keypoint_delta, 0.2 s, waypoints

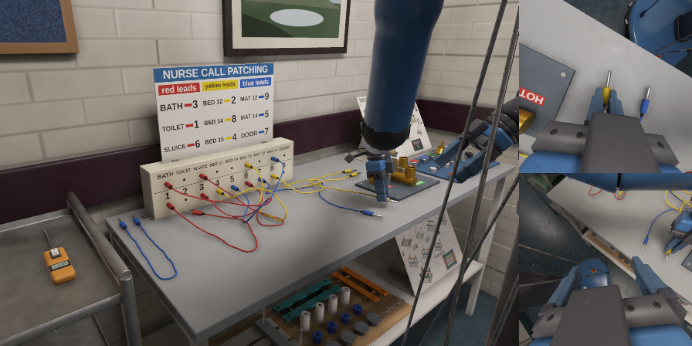R 444 277 789, -68 73 4, 5 0 100, 94. L 385 455 1026, 19 97 -13, -58 0 -81, 13. Base. Camera 1269, 0 35 94, 100 0 0

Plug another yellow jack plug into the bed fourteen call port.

R500500500 L485461499511500513493500494 B500500500
